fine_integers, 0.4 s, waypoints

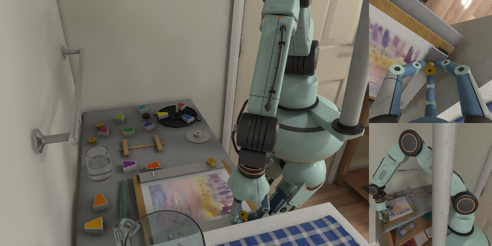R 328 376 865, 0 -3 -100, -5 100 -3, 22, tips 0 -20 146, 16 9 145, -16 10 145. Base. Camera 598 806 1425, -23 -83 -51, -96 26 0
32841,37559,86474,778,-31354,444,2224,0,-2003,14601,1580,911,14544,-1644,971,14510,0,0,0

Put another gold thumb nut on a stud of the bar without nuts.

32881,37545,86264,781,-31346,446,3919,0,-2753,14589,2412,1392,14627,-2271,1322,14552,13,-2,-2
